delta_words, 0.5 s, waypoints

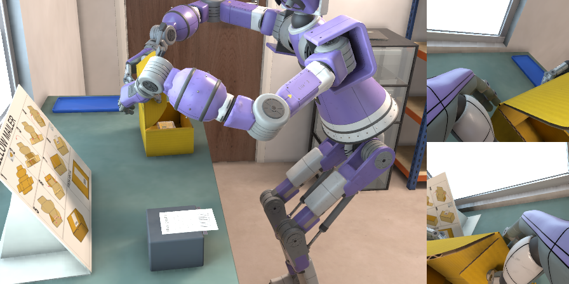R -215 497 1439, 25 57 -79, -97 14 -21, 17, tips 15 33 123, 21 64 124, 4 66 124, -12 69 122. L -184 495 1281, 24 64 73, 97 -19 -15, 64, tips 16 -7 124, 21 -86 125, 4 -86 125, -13 -87 122. Base. Camera 1480, 1 44 90, 100 -2 0

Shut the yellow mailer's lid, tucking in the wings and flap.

R left 3 down 1 near 2 tipaway 0 close 17t500509498i499492498m500493499r500497500 L down 1 tipaway 0 close 1t501498500i500500500m500501500r500501500 B500500500
